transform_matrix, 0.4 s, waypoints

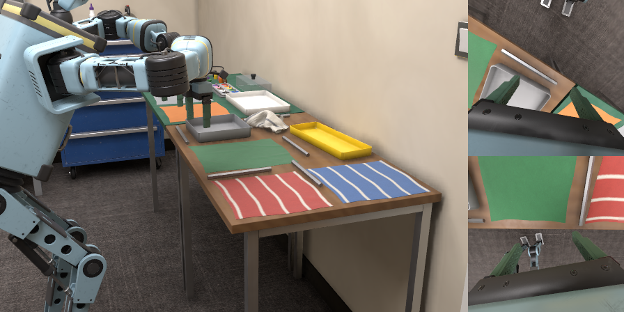R 424 -312 930, 0 0 -100, -1 -100 0, 100. L 499 33 910, 0 0 -100, -9 100 0, 100. Base. Camera -310 -1731 1381, 49 81 -34, 85 -52 -1
right matrix: 1.000 -0.014 0.000 0.424 -0.014 -1.000 -0.001 -0.312 0.000 0.001 -1.000 0.930; gripper: 0.100
left matrix: -0.996 -0.095 -0.001 0.499 -0.095 0.996 0.000 0.033 0.001 0.000 -1.000 0.910; gripper: 0.100
base: 0.000 0.000 0.000

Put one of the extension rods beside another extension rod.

right matrix: 1.000 0.000 0.001 0.439 0.000 -1.000 0.000 -0.345 0.001 0.000 -1.000 0.910; gripper: 0.083
left matrix: -0.933 -0.359 -0.002 0.502 -0.359 0.933 0.000 0.019 0.002 0.001 -1.000 0.895; gripper: 0.083
